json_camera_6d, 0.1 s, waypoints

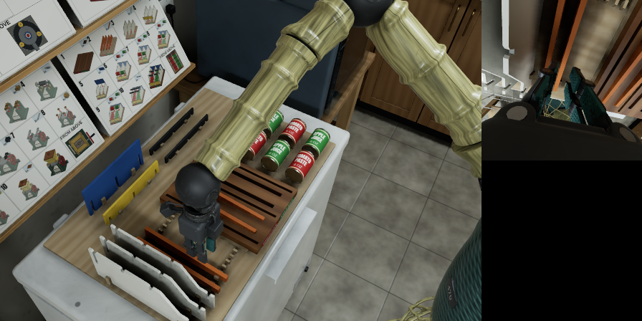R -90 198 1059, -4 66 75, 52 -63 58, 22. Camera 1884, 4 -66 -75
{"arm": {"position": [-0.090, 0.198, 1.059], "rotation": [-0.856, -0.409, 0.315, 0.515, -0.635, 0.576], "gripper": 0.022}}

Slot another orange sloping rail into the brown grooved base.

{"arm": {"position": [-0.117, 0.200, 1.088], "rotation": [-0.856, -0.409, 0.314, 0.515, -0.635, 0.576], "gripper": 0.022}}
